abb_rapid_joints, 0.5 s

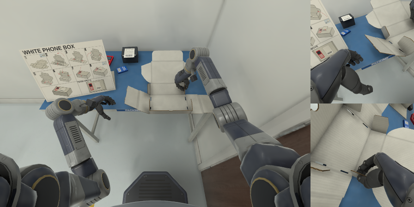R joints 10 59 -31 44 37 -88 -69, 623 -178 867, 2 -41 -91, 19 90 -40, 0, tips 16 40 124, 25 53 125, 8 53 125, -10 40 60, -21 40 55. L joints 15 11 13 104 35 -90 -15, 458 234 878, -2 -44 -90, -100 5 0, 78, tips 15 0 124, 21 -94 125, 4 -94 125, -13 -94 122, -27 -92 108. Torso joints 594. Base. Head 0 55. Camera 106 0 1445, 57 0 -82, 0 -100 0
T_ROB_R: MoveAbsJ [10.2,58.8,-31.5,44.2,37.2,-87.9,-69.3], vmax, fine, tool0;
T_ROB_R: g_MoveTo 0.0;
T_ROB_R: Set_thumb [15.9,40.2,123.6];
T_ROB_R: Set_index [24.7,52.6,124.9];
T_ROB_R: Set_middle [7.8,53.4,124.9];
T_ROB_R: Set_ring [-9.6,40.1,60.2];
T_ROB_R: Set_little [-20.5,40.0,54.6];
T_ROB_L: MoveAbsJ [15.3,10.5,12.7,104.3,35.4,-89.9,-14.5], vmax, fine, tool0;
T_ROB_L: g_MoveTo 78.3;
T_ROB_L: Set_thumb [14.9,-0.2,124.2];
T_ROB_L: Set_index [20.9,-93.5,125.3];
T_ROB_L: Set_middle [4.2,-93.6,125.4];
T_ROB_L: Set_ring [-12.6,-94.3,121.5];
T_ROB_L: Set_little [-27.1,-91.8,108.2];
Set_torso [594.4];
Set_base [0.0,0.0,0.0];
Set_head [0.0,55.0];

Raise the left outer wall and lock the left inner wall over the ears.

T_ROB_R: MoveAbsJ [16.2,47.4,-36.1,63.5,33.6,-83.6,-66.5], vmax, fine, tool0;
T_ROB_R: Set_thumb [19.0,67.7,109.6];
T_ROB_R: Set_index [19.7,37.7,117.4];
T_ROB_R: Set_middle [4.7,39.3,116.7];
T_ROB_R: Set_ring [-9.6,40.6,57.5];
T_ROB_R: Set_little [-20.8,40.3,51.8];
T_ROB_L: MoveAbsJ [15.2,10.6,12.7,104.2,35.3,-89.9,-14.4], vmax, fine, tool0;
T_ROB_L: g_MoveTo 78.6;
T_ROB_L: Set_thumb [15.2,-0.2,124.3];
T_ROB_L: Set_index [20.8,-93.6,125.2];
T_ROB_L: Set_middle [4.2,-93.8,125.4];
T_ROB_L: Set_ring [-12.6,-94.7,121.5];
T_ROB_L: Set_little [-27.9,-95.2,106.6];
